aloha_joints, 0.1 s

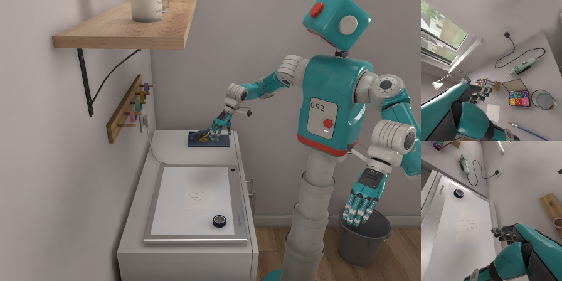R joints -42 42 39 136 50 -66 10, 220 -287 1004, 0 0 -100, 100 0 0, 63, tips 10 -8 81, 14 69 82, 3 70 83, -8 70 80, -19 69 68. L joints 49 43 -16 95 44 -92 15, 413 250 1113, 0 0 -100, -100 0 0, 63, tips 10 8 81, 14 -69 82, 3 -70 83, -8 -70 80, -19 -69 68. Torso joints 482. Camera 982 387 1545, -63 -61 -48, -70 72 1
[0.860, 0.754, -0.280, 1.655, 0.770, -1.613, 0.262, 1.00, 0.010, 0.008, 0.081, 0.014, -0.069, 0.082, 0.003, -0.070, 0.083, -0.008, -0.070, 0.080, -0.019, -0.069, 0.068, -0.734, 0.738, 0.685, 2.380, 0.878, -1.157, 0.178, 1.00, 0.010, -0.008, 0.081, 0.014, 0.069, 0.082, 0.003, 0.070, 0.083, -0.008, 0.070, 0.080, -0.019, 0.069, 0.068, 0.482]

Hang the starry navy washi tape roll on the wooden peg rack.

[0.872, 0.756, -0.269, 1.667, 0.774, -1.634, 0.262, 1.00, 0.010, 0.008, 0.081, 0.014, -0.069, 0.082, 0.003, -0.070, 0.083, -0.008, -0.070, 0.080, -0.019, -0.069, 0.068, -0.729, 0.731, 0.706, 2.392, 0.891, -1.173, 0.172, 1.00, 0.010, -0.008, 0.081, 0.014, 0.069, 0.082, 0.003, 0.070, 0.083, -0.008, 0.070, 0.080, -0.019, 0.069, 0.068, 0.457]
